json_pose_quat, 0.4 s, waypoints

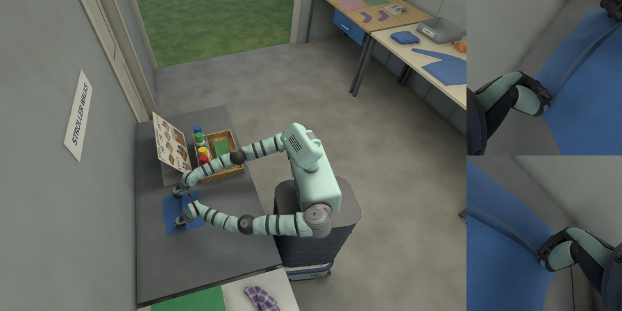R 751 -149 10, -1 0 -100, 100 -8 -1, 0, tips 15 39 99, 17 49 103, 3 50 103. L 721 37 10, -1 0 -100, -100 -10 2, 0, tips 14 -39 99, 18 -47 103, 4 -54 103. Base. Camera 408 690 1356, 0 -64 -77, -99 8 -7
{"right": {"position": [0.751, -0.149, 0.010], "rotation": [0.003, -0.733, -0.680, 0.006], "gripper": 0.000, "thumb": [0.015, 0.039, 0.099], "index": [0.017, 0.049, 0.103], "middle": [0.003, 0.050, 0.103]}, "left": {"position": [0.721, 0.037, 0.010], "rotation": [0.007, 0.740, -0.672, -0.004], "gripper": 0.000, "thumb": [0.014, -0.039, 0.099], "index": [0.018, -0.047, 0.103], "middle": [0.004, -0.054, 0.103]}, "base": [0.000, 0.000, 0.000]}

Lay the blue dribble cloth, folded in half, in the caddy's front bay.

{"right": {"position": [0.750, -0.148, 0.010], "rotation": [0.004, -0.733, -0.680, 0.007], "gripper": 0.017, "thumb": [0.013, 0.025, 0.104], "index": [0.018, 0.055, 0.106], "middle": [0.003, 0.054, 0.105]}, "left": {"rotation": [0.008, 0.740, -0.672, -0.005], "thumb": [0.014, -0.036, 0.102], "index": [0.018, -0.046, 0.103], "middle": [0.004, -0.052, 0.104]}}
